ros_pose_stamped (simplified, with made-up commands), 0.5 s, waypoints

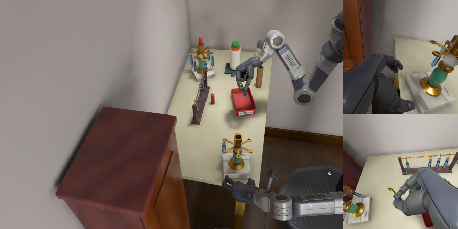R 469 -198 233, 18 69 -70, 85 -47 -24, 0, tips 16 37 125, 16 57 126, 7 44 64, -10 42 57, -22 41 52. L 548 155 72, -4 -77 -64, -99 12 -9, 76, tips 15 -1 125, 24 -92 126, 6 -92 125, -10 -40 66, -21 -39 60. Base. Camera 724 829 1215, 5 -68 -73, -99 5 -11
right_pose: {position: {x: 0.4688, y: -0.1981, z: 0.2328}, orientation: {x: -0.818, y: -0.428, z: -0.261, w: 0.283}}
right_gripper: {position: 0.0000}
right_thumb: {thumb_x: 0.0157, thumb_y: 0.0366, thumb_z: 0.1248}
right_index: {index_x: 0.0165, index_y: 0.0567, index_z: 0.1262}
right_middle: {middle_x: 0.0068, middle_y: 0.0444, middle_z: 0.0643}
right_ring: {ring_x: -0.0100, ring_y: 0.0423, ring_z: 0.0575}
right_little: {little_x: -0.0218, little_y: 0.0411, little_z: 0.0524}
left_pose: {position: {x: 0.5483, y: 0.1552, z: 0.0723}, orientation: {x: 0.588, y: -0.690, z: 0.308, w: 0.289}}
left_gripper: {position: 0.0755}
left_thumb: {thumb_x: 0.0151, thumb_y: -0.0014, thumb_z: 0.1246}
left_index: {index_x: 0.0238, index_y: -0.0917, index_z: 0.1257}
left_middle: {middle_x: 0.0065, middle_y: -0.0921, middle_z: 0.1255}
left_ring: {ring_x: -0.0099, ring_y: -0.0402, ring_z: 0.0659}
left_little: {little_x: -0.0210, little_y: -0.0387, little_z: 0.0600}
base: {forward: 0.0000, left: 0.0000, turn_left: 0.000}

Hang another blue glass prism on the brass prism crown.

right_pose: {position: {x: 0.4565, y: -0.1776, z: 0.2592}, orientation: {x: -0.838, y: -0.419, z: -0.216, w: 0.274}}
right_thumb: {thumb_x: 0.0157, thumb_y: 0.0426, thumb_z: 0.1228}
right_index: {index_x: 0.0165, index_y: 0.0511, index_z: 0.1242}
right_middle: {middle_x: 0.0068, middle_y: 0.0441, middle_z: 0.0663}
right_ring: {ring_x: -0.0100, ring_y: 0.0418, ring_z: 0.0586}
right_little: {little_x: -0.0210, little_y: 0.0406, little_z: 0.0534}
left_pose: {position: {x: 0.5481, y: 0.1555, z: 0.0725}, orientation: {x: 0.587, y: -0.690, z: 0.309, w: 0.289}}
left_gripper: {position: 0.0760}
left_thumb: {thumb_x: 0.0151, thumb_y: -0.0011, thumb_z: 0.1247}
left_index: {index_x: 0.0237, index_y: -0.0912, index_z: 0.1257}
left_middle: {middle_x: 0.0068, middle_y: -0.0921, middle_z: 0.1256}
left_ring: {ring_x: -0.0100, ring_y: -0.0403, ring_z: 0.0658}
left_little: {little_x: -0.0206, little_y: -0.0386, little_z: 0.0600}
